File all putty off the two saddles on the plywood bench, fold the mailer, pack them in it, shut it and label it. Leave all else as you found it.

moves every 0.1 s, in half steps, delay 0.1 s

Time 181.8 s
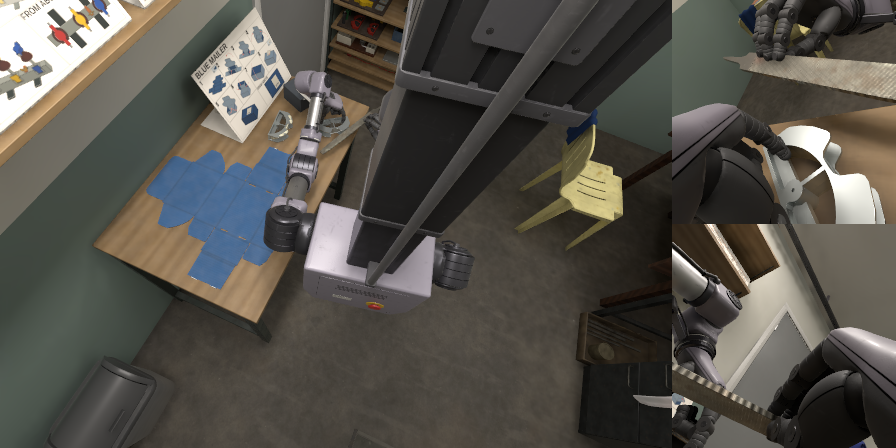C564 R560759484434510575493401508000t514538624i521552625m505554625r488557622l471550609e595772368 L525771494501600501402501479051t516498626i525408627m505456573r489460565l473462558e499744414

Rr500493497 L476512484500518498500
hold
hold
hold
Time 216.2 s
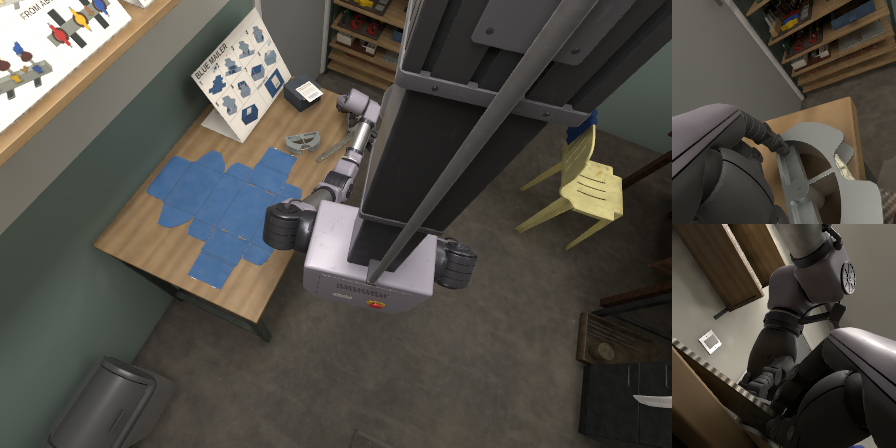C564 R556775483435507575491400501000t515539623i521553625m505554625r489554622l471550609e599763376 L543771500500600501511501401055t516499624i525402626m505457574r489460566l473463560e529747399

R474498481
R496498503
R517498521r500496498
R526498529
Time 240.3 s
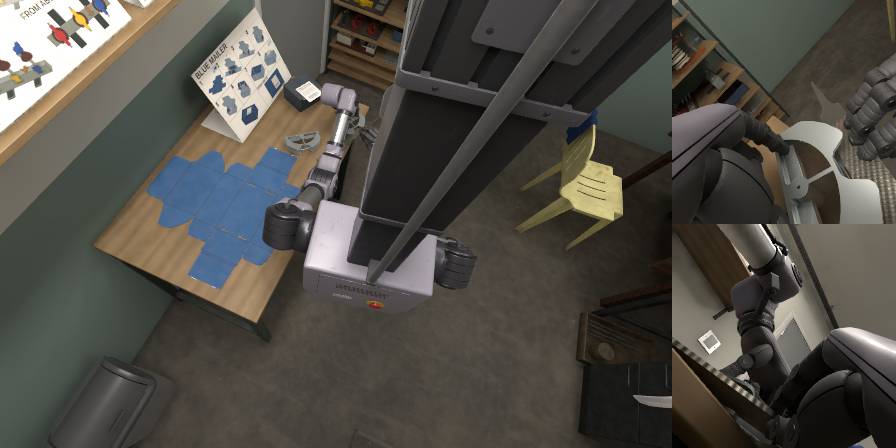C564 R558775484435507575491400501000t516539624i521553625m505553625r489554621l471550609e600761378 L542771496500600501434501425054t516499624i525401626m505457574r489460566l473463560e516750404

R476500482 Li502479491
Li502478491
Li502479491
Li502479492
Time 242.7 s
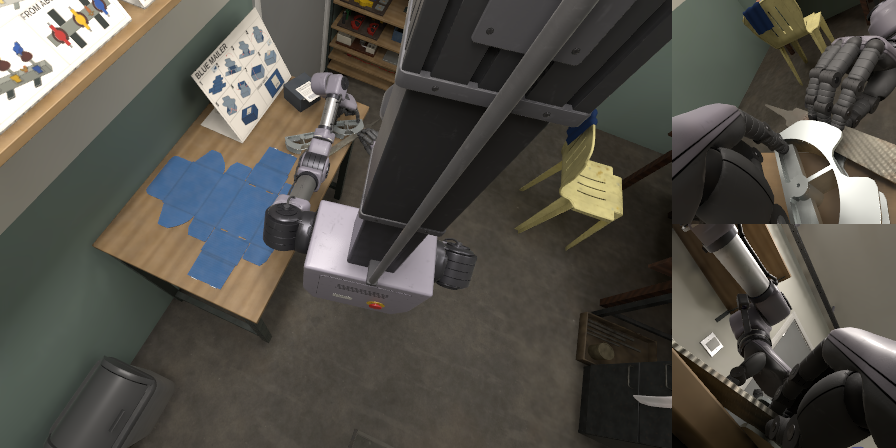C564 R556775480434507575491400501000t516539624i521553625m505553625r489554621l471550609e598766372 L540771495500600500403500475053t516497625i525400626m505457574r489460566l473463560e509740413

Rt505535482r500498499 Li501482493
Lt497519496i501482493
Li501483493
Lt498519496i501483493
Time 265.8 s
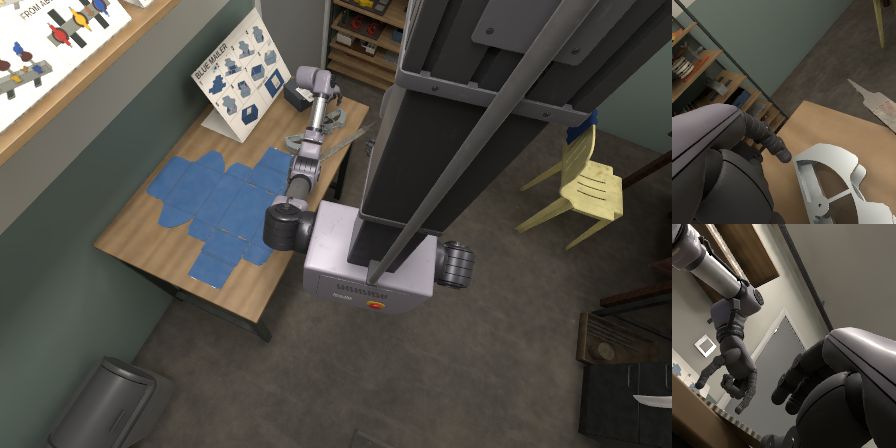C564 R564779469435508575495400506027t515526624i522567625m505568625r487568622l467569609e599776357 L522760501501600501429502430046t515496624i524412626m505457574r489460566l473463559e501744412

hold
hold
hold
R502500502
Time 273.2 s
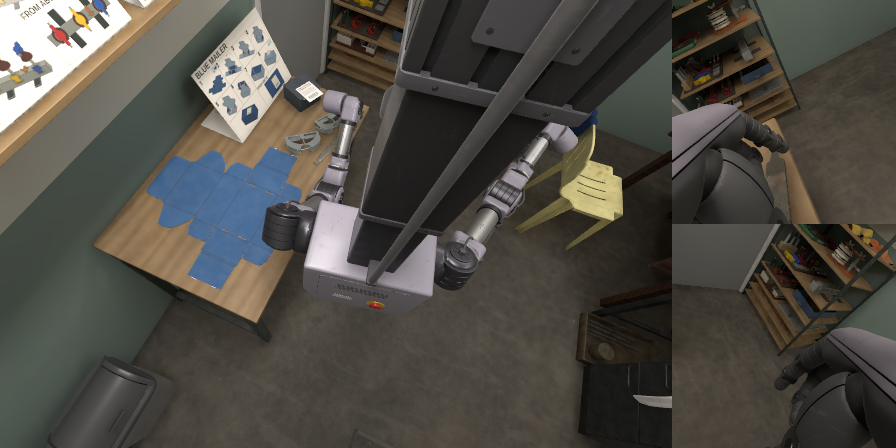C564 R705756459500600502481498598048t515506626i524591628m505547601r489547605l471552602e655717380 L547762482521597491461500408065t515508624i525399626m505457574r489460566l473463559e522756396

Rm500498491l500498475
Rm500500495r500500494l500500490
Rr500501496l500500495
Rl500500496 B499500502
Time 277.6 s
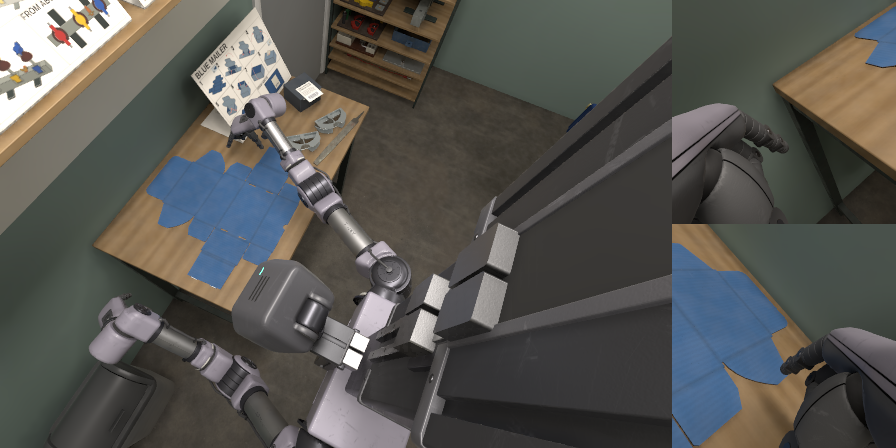C564 R444756444498600500400498505071t515488623i526604625m505544574r489540566l473538559e510717376 L385762295513597518580500441065t515508624i525399626m505457574r489460566l473463559e463756251

B479473545
B482476538
B489486523
hold
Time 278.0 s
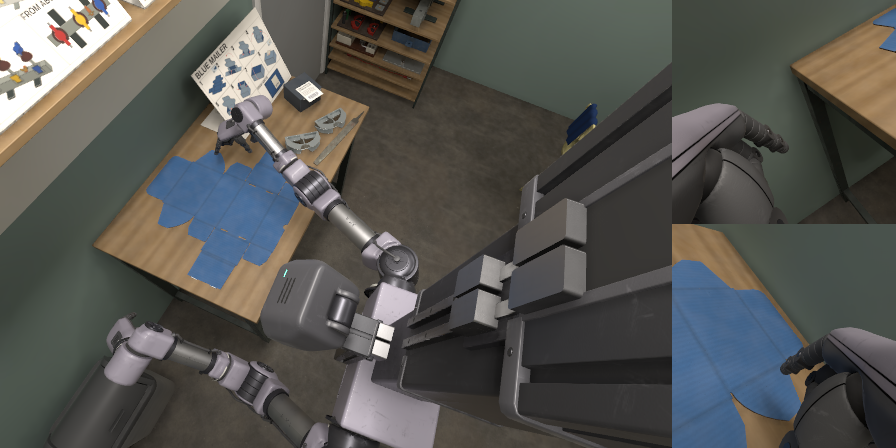C564 R434756437498600500400498492071t515488623i526604625m505544574r489540566l473538559e506717378 L393762282511597520587500451065t515508624i525399626m505457574r489460566l473463559e476756248

hold
hold
hold
hold
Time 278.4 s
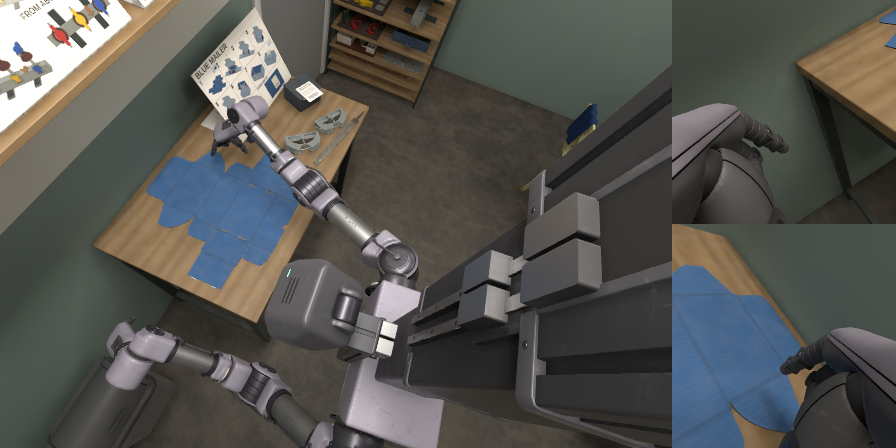C564 R432756436498600500400498491071t515488623i526604625m505544574r489540566l473538559e506717378 L393762281511597519588500452065t515508624i525399626m505457574r489460566l473463559e477756247

hold
hold
R511522509500506500500t501502501i500498501
R521544519500510500500t500505502i499495501
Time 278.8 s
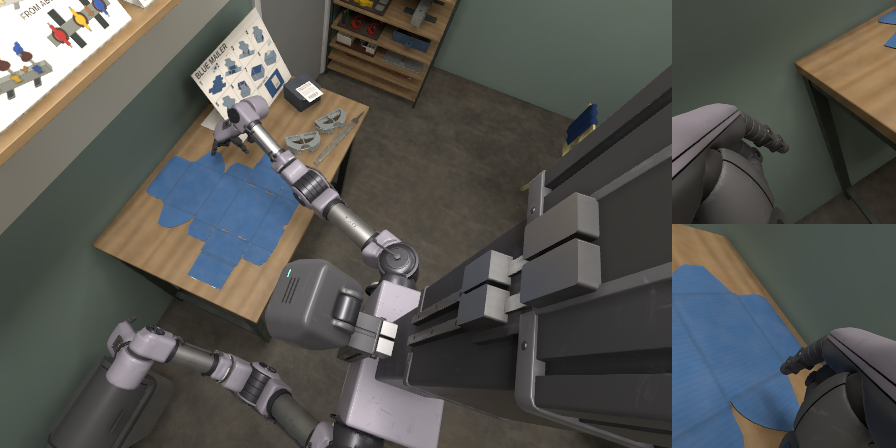C564 R432756436498600500400498491071t515488623i526604625m505544574r489540566l473538559e506717378 L393762281511597519588500452065t515508624i525399626m505457574r489460566l473463559e476756247

R528554521500512500500t500508501i499492500
R523552520500512500500t500510501i500495500
R514544512500508500500t500505500i500496500
R503536503t500501500
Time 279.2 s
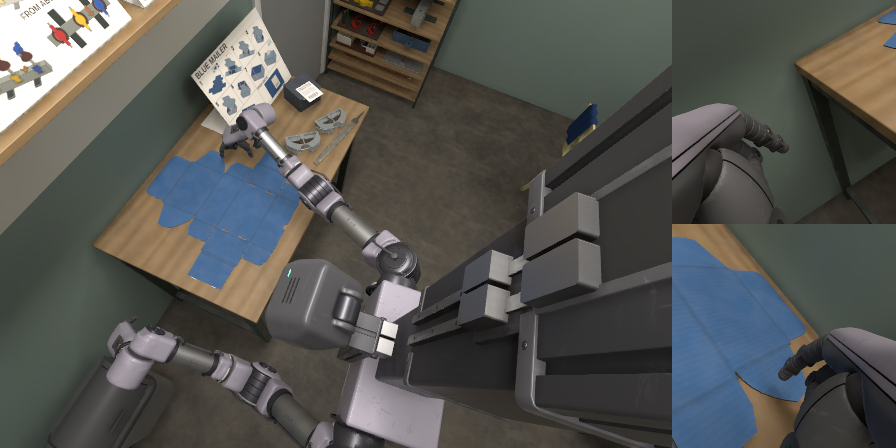C564 R438766440498600500400498500059t515496625i525596626m505544574r489540566l473538559e511725379 L394762281511597520588500452065t515508624i525399626m505457574r489460566l473463559e477756247

R500532500t500510501i499487501m500500498r500500499l500500499
R498530501t500501500i500499500m500500499r500501500l500500501
R500518500t500506500i500495500l500499500
R500504500500500500500t500496499i501505499m500500501r500500501l500500501
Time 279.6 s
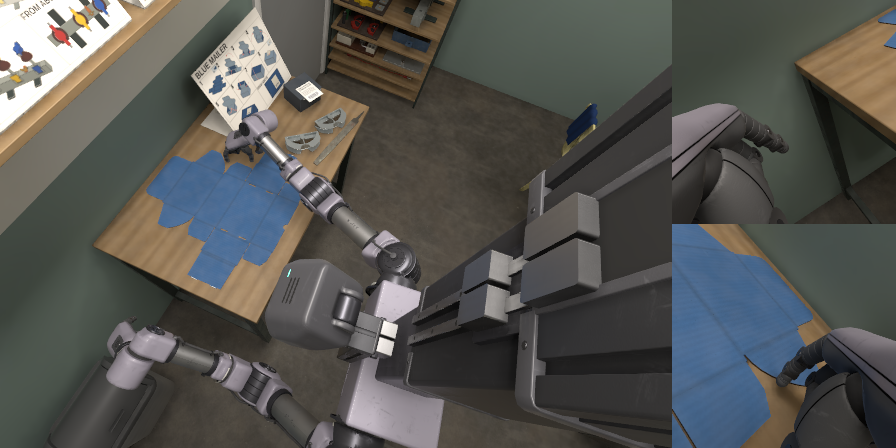C564 R438773441498600500400498501048t515503625i524588626m505544573r489540566l473538559e511727379 L393762281511597519588500452065t515508624i525399626m505457574r489460566l473463559e477756247

hold
hold
R500500500
hold
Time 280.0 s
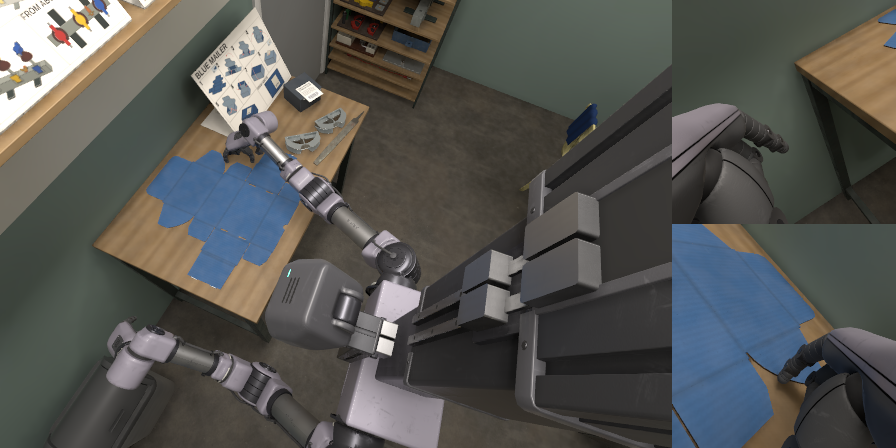C564 R438774441498600500400498501054t515500624i525593625m505544574r489540567l473538560e511727379 L393762281511597520588500452065t515508624i525399626m505457574r489460566l473463559e477756247

R500502500
R500512500
R499520498
R500516494500502500500
R500506487500504500500
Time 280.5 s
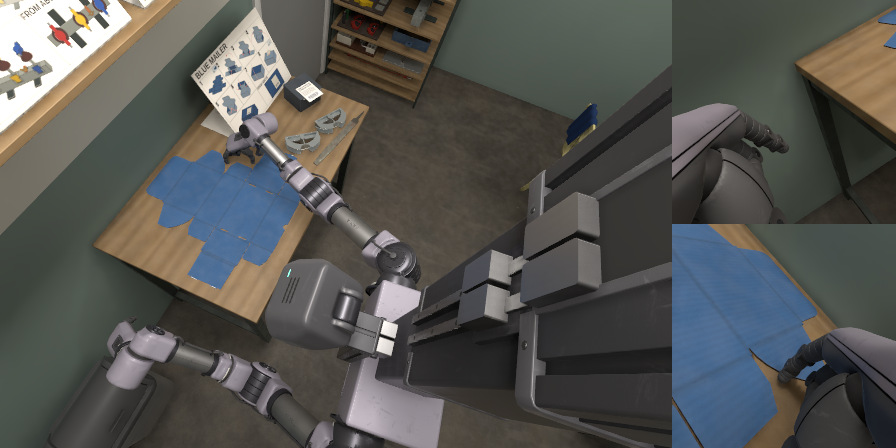C564 R438776441498600500400498501054t515499624i525593625m505544574r489540567l473538560e511727379 L393762281511597520588500452065t515508624i525399626m505457574r489460566l473463559e477756247

R500506481500504500500
R499506477
R495506466498500501500t501502500
R493506452498498501500t502502501
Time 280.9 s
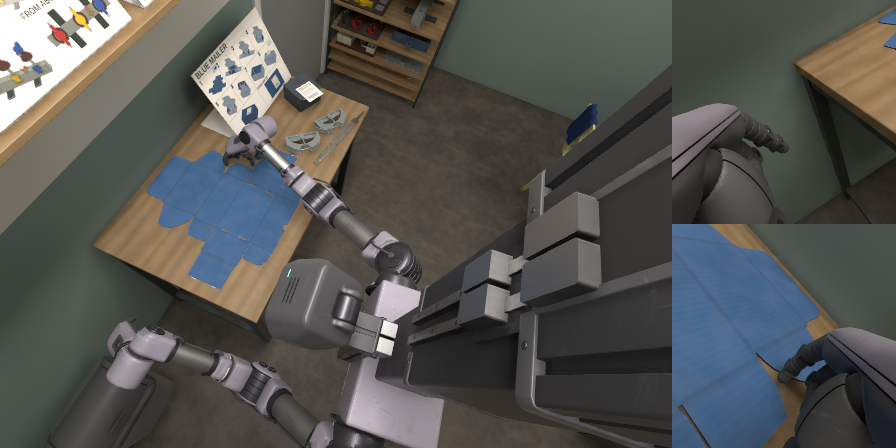C564 R438776438499600501400498503055t514498624i525593625m505544574r489540567l473538560e514734377 L393762281511597520588500452065t515508624i525399626m505457574r489460566l473463559e477756247

R493506445498494501500
R493506444498494501500t503502501
R493506444498494501500t503503501
R493506445499494503500
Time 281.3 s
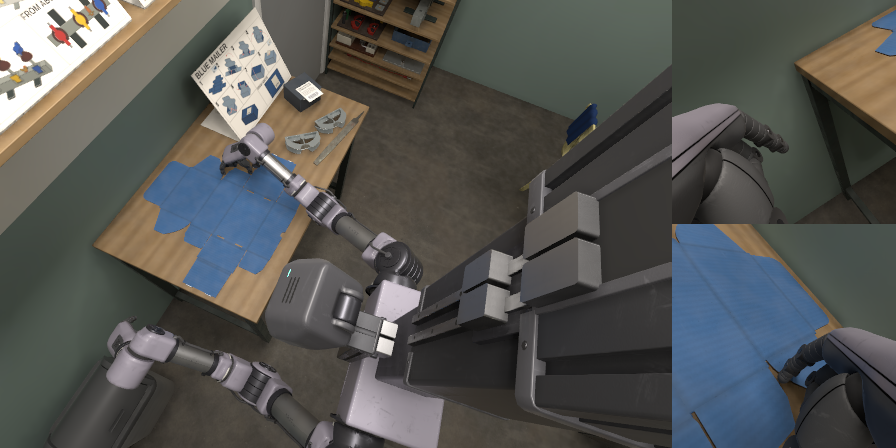C564 R436776427499600500400499500055t514498624i525593625m505544574r489540567l473538560e518744374 L393762281511597520588500452065t515508624i525399626m505457574r489460566l473463559e476756247

R493506444499494503500t503503500
R493506444498494501500t503504500
R493506444498494501500
R493506444498494501500t503503500
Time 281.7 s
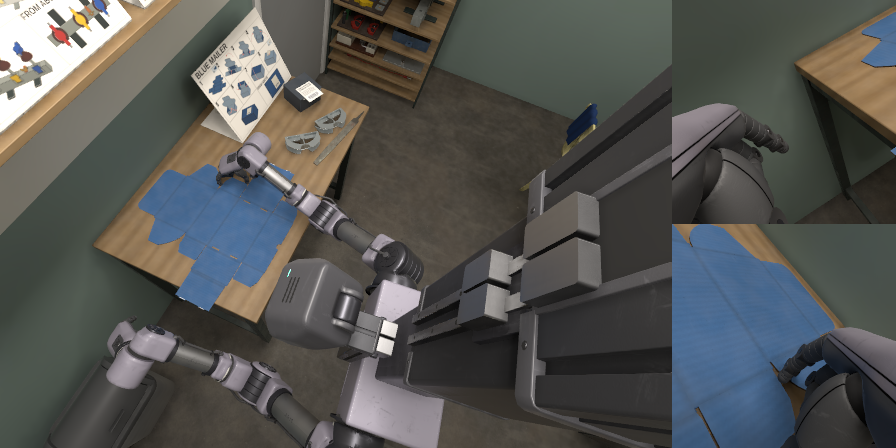C564 R435776416498600500400498495055t515499624i525593625m505544574r489540567l473538560e520750370 L393762281511597520588500452065t515508624i525399626m505457574r489460566l473463559e476756247

R493506444498492501500
R493506445498494501500t503503501
R493506444498494501500
R493506444498494501500t502503501
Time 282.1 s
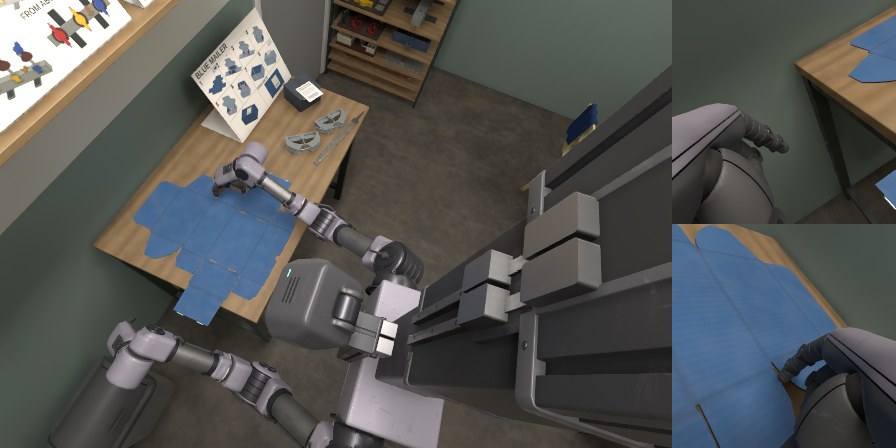C564 R433776405498600500400498490054t515500624i525593625m505544574r489540567l473538560e520755366 L393762281511597520588500452065t515508624i525399626m505457574r489460566l473463559e477756247

R495506443498494501500
R495506443498494501500i500499501
R493506444498492501500
R493506444500492500500
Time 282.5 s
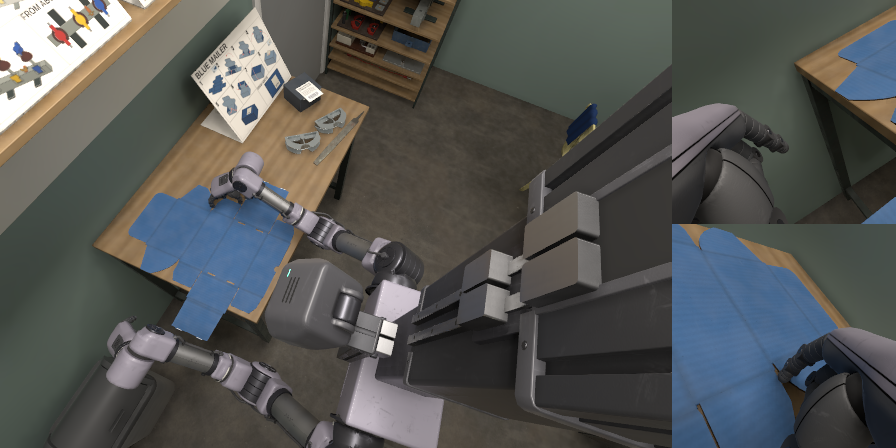C564 R431776393498600500401498486054t516500625i525594626m505544574r489540567l473538560e519759360 L393762281511597520588500452065t515508624i525399626m505457574r489460566l473463559e477756247

R493506444500494500500t501503500
R493506444498494501500t500509501i500492501m500500499r500500498l500500498
R493506445498494501500t500518500i499483500m500500497r500500497
R495506445498494501500t501523500i499479499r500500497l500500497
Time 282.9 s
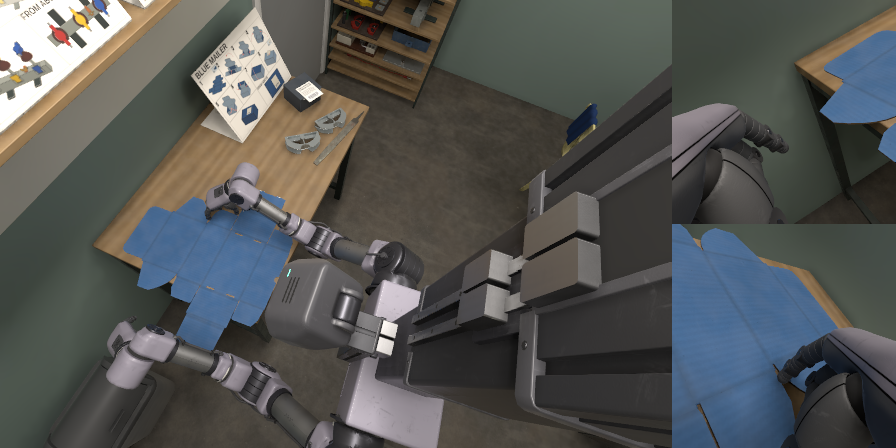C564 R429776382498600500402498480053t515500624i525592626m505544574r489540566l473538560e517762353 L393762281511597519588500452065t515508624i525399626m505457574r489460566l473463559e477756247

R495508443499494498500t502517500i499485499m500500497r500500497
R495510443499494498500t502509500i500493500m500500497r500500497l500500498
R495510443498494501500t502502500i500499500m500500497r500500497l500500498
R495510443498492501500t502499500i501503500m500500497r500500497l500500498
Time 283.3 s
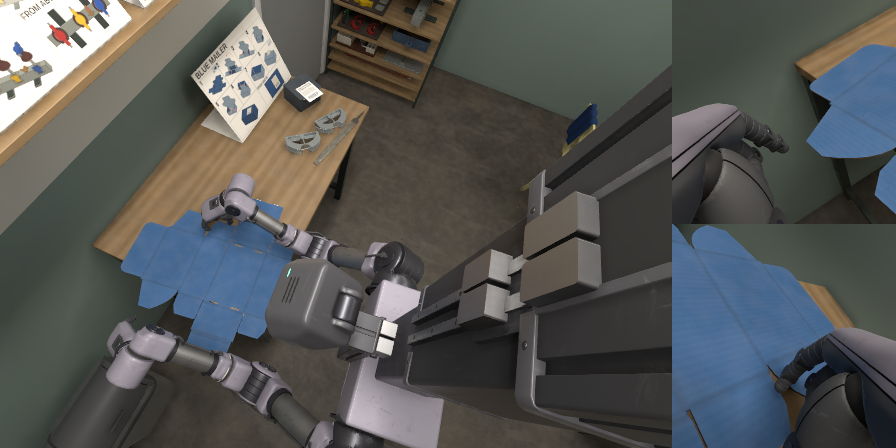C564 R428776371498600500403498476037t513511625i524581626m505544570r489540562l473538557e514765345 L393762281511597520588500452065t515508624i525399626m505457574r489460566l473463559e477756247

R495510443497492499500t502497500i501505500m500500497r500501497l500500498
R496506447499494498500t502496500i501506500l500501498
R497496471t502494500i501506500m500501500r500501500l500501499
R499480496t502498500i500500499m500500502r500500502l500501501
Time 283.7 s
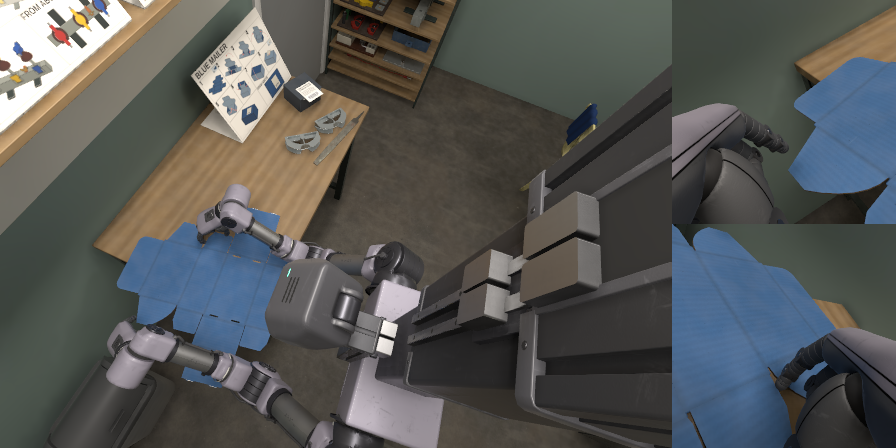C564 R426776360498600500404498471042t513508625i524586626m505544566r488541558l473538554e512766336 L393762281511597519588500452065t515508624i525399626m505457574r489460566l473463559e477756247

R501448508498500501500t501495500i501504500m500500503r500500503l500500502
R499426504t500496500i500504500m500500506r500499506l500499505
R498448501t500495500i501506500m500500506r500499506
R499484498l500499503
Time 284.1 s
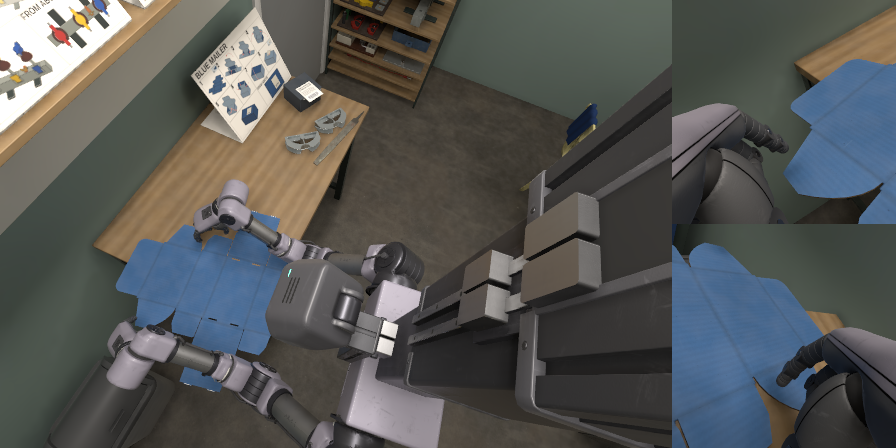C564 R426766360498600499404498471049t515503625i524590626m505544570r489541562l473538556e508762338 L394762281511597520588500452065t515508624i525399626m505457574r489460566l473463559e477756247

hold
Rl500500501
Lt501500500i500499499
Lt517495501i500496498m500500506r500500501
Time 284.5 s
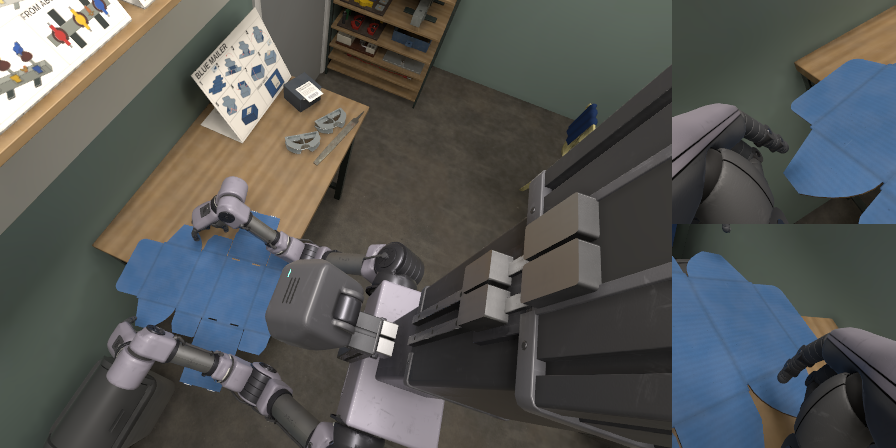C564 R426764360498600499404498471053t515500625i525593626m505544574r489540566l473537559e507762338 L394762281511597520588500452065t515508624i525399626m505457574r489460566l473463559e477756247

Lt546465497i502478490m500489531r500501516l500500506
Lt558435480i503469483m500446550r499475547l499491530
Lt538415460i504466475m500403528r494423547l491454544
Lt499421455i503477479m500404493r492402517l485425525
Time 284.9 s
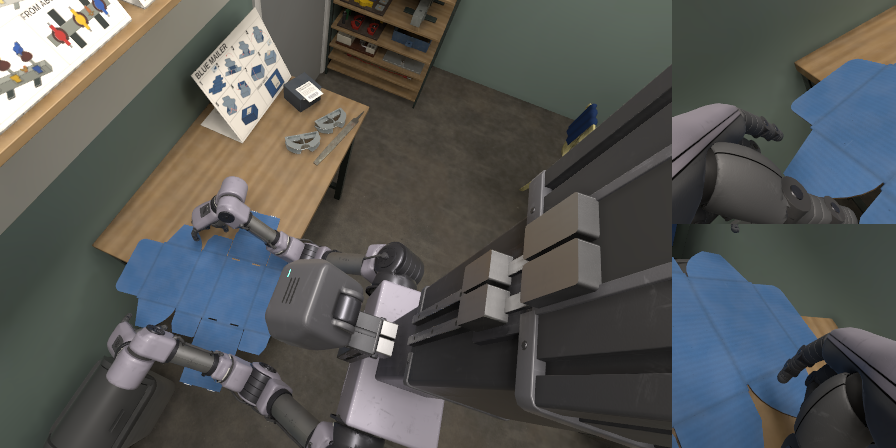C564 R426764360498600499404498471054t515500625i525593626m505544574r489540566l473538560e507762338 L393762281511597519588500452051t561477621i528378617m505444609r489460588l473463570e477756247

Li501488488r493425487l485430498
Lt481478487i500497496m500487491r497469482l492463485
Lt491496500i500502502m500508507r499492493l497489491
Lt493506509i499512511m500554522r502522513l501503502
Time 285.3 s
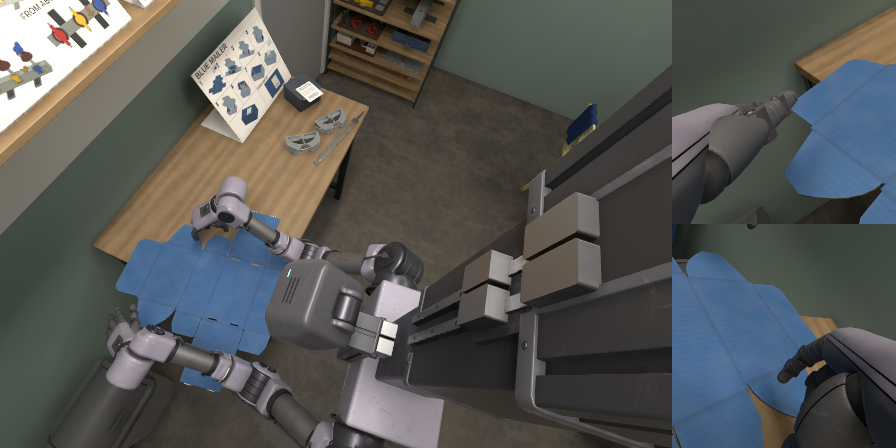C564 R426764360498600499404498471054t515500625i525593626m505544574r489540566l473538560e507762338 L393762281511597520588500452030t562400576i530358599m505350605r481361604l457385593e476756247

Lt489514515i498520516m500597496r507576512l509541514
Lt481518515i497525517m500593455r508600473l516576493
Lt480514510m500552442r505571440l514570460
Lt487509504
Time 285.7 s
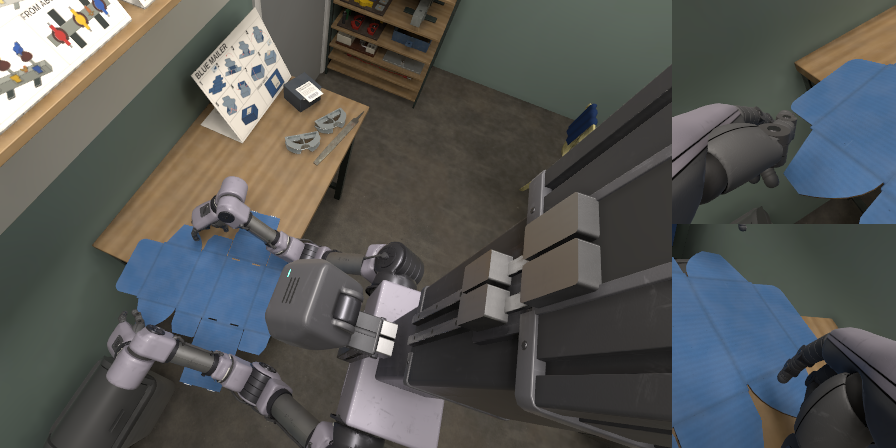C564 R426764360498600499404498471054t515500625i525593626m505544574r489540566l473538560e507762338 L393762281511597519588500452000t548411590i528378615m505449605r488437613l467428604e477756247

Lt494506501i499506503m500501489
Lt497504501m500500494r500499494l500500493
Lt498502502i500499500m500499495l500499495
Li502484492r500500499
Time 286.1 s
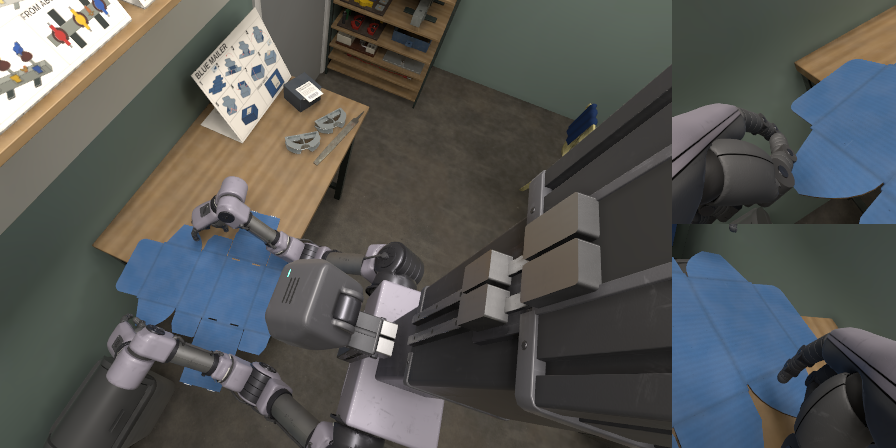C564 R426764360498600499404498471054t515500625i525593626m505544574r489540566l473538560e507762338 L393762281511597519588500452000t534421594i527389621m505461568r489462559l473465559e477756247

hold
Li501487492
Li501491493
Li501492493
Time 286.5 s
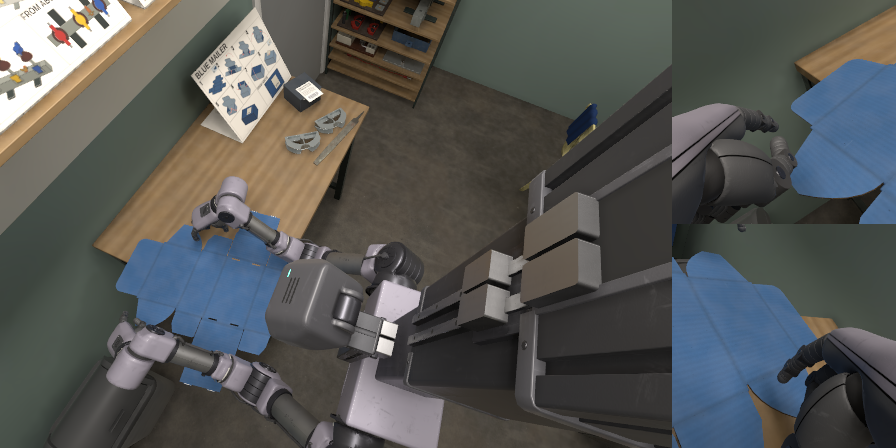C564 R426764360498600499404498471054t515500625i525593626m505544574r489540566l473538560e507762338 L393762281511597520588500452000t533422596i528373613m505460564r489462558l473464555e477756247

Li501492492
Li501491491
Li501491491
hold
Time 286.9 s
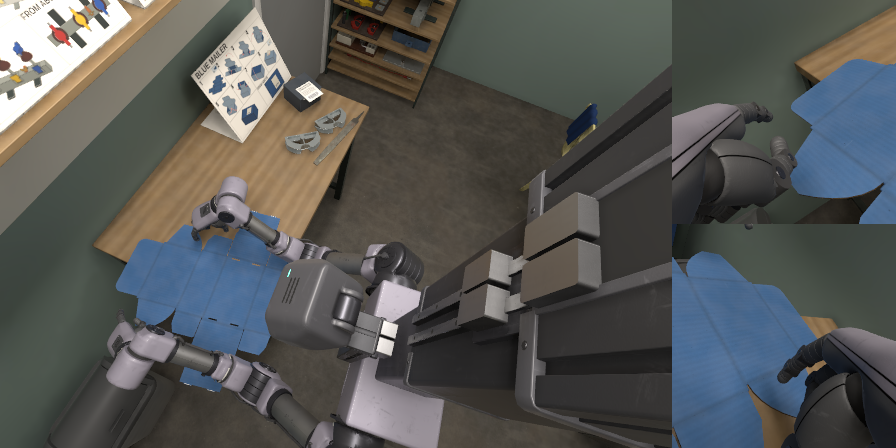C564 R426764360498600499404498471054t515500625i525593626m505544574r489540566l473538560e507762338 L393762281511597520588500452000t533422596i530363603m505460564r489462558l473464555e477756247

hold
R500496500 L500496500
R500488500e500488500 L500488500e500488500
R500480500e502480499 L500480500e500480500
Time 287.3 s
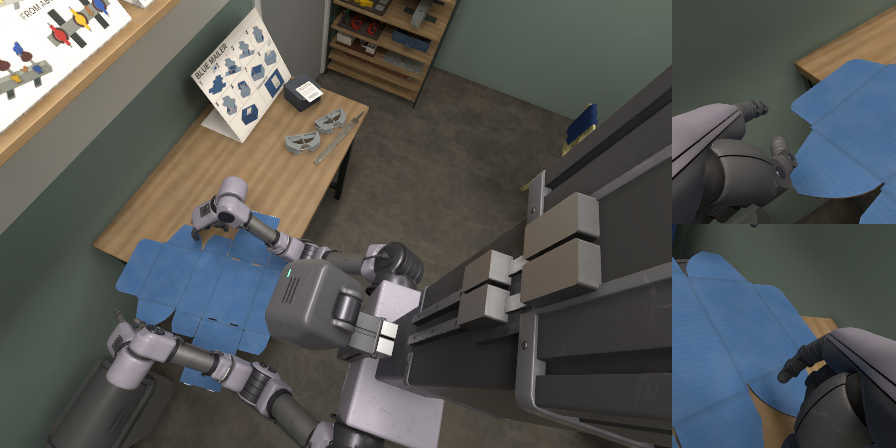C564 R426764360498600499404498471054t515500625i525593626m505544574r489540566l473538560e507761338 L394762281511597519588500452000t533422596i530357597m505460564r489462558l473464555e476756247

R500484500e502482499 L500484500e502482499
L500496500
hold
hold
